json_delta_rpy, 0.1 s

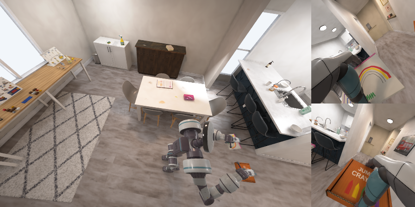R 737 -176 284, 32 13 -94, 95 -9 31, 119, tips 22 -21 148, 30 136 149, 6 135 153. L 738 171 281, 31 14 -94, -94 -8 -33, 119, tips 22 26 145, 31 -138 149, 7 -138 153. Base. Camera -438 -308 1660, 5 61 -79, 100 3 8

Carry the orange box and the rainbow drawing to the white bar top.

{"base": {"forward": 3.5, "left": -0.1, "turn_left": 0.1}}
